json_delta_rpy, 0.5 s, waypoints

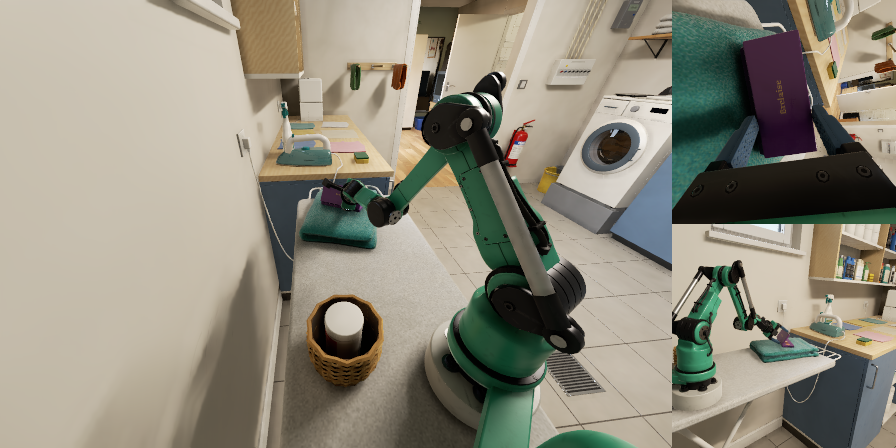R 420 -231 972, 57 -65 -51, 15 -53 84, 59. Camera 56 271 1288, 53 -64 -56, -77 -63 0

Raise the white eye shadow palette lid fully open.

{"arm": {"position": {"x": -0.3, "y": 0.8, "z": 1.9}, "rotation": {"roll": 4.3, "pitch": 1.0, "yaw": 0.1}, "grip": 0.97}}
